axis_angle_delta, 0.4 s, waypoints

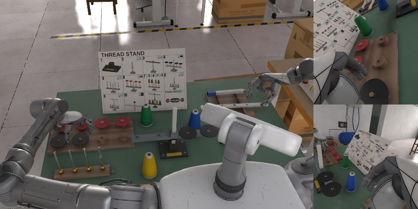R 562 -294 243, -16 45 -88, 82 56 14, 44, tips 14 21 134, 26 81 135, 7 81 136, -11 43 71. L 646 434 52, 0 0 -100, -57 82 0, 83, tips 11 -1 134, 26 -101 135, 7 -100 135, -11 -44 71. Base. Camera -358 210 1028, 76 -9 -64, -12 -99 -1

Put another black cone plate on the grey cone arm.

right position: 0.0 0.0 0.0; rotation: -0.03 0.99 -0.10 0.5; gripper: 4.5; thumb: 0.0 -0.1 0.0; ring: 0.0 0.1 -0.1
left position: -0.1 0.0 -1.5; rotation: 0.21 0.82 -0.54 0.4; gripper: 8.3; thumb: 0.0 0.0 0.0; index: 0.0 0.0 0.0; middle: 0.0 0.0 0.0; ring: 0.0 0.0 0.0
base: 0.0 -0.1 0.0
